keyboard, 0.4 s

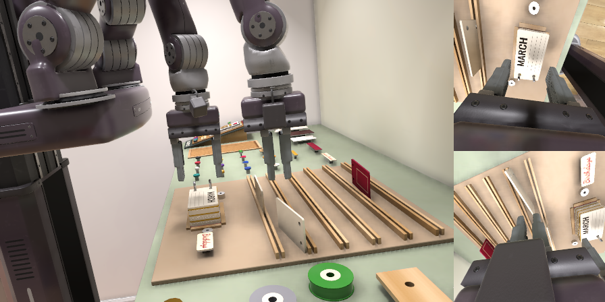R 64 176 550, 0 100 0, -100 0 10, 14. L -77 192 654, -3 100 -3, -100 -3 -3, 62. Base. Camera 292, -3 23 97, 99 12 0

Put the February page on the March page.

R> a14 f5 w29 q5 L> d5 r22 w38 k12 e9 j4 z8
